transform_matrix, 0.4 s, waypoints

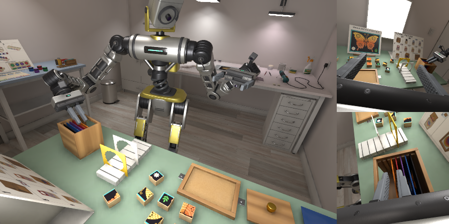R 451 -200 128, 26 69 -67, 94 -35 0, 17. L 261 350 300, 86 -51 -7, -51 -86 3, 110. Base. Camera 943 281 501, -86 -21 -47, -26 97 5
right matrix: 0.240 0.936 0.259 0.451 0.630 -0.353 0.692 -0.200 0.739 -0.003 -0.674 0.128; gripper: 0.017
left matrix: 0.075 -0.508 0.858 0.261 -0.011 -0.861 -0.509 0.350 0.997 0.028 -0.070 0.300; gripper: 0.110
base: 0.000 0.000 0.000

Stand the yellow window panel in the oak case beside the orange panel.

right matrix: 0.240 0.936 0.259 0.452 0.629 -0.353 0.693 -0.197 0.740 -0.003 -0.673 0.140; gripper: 0.018
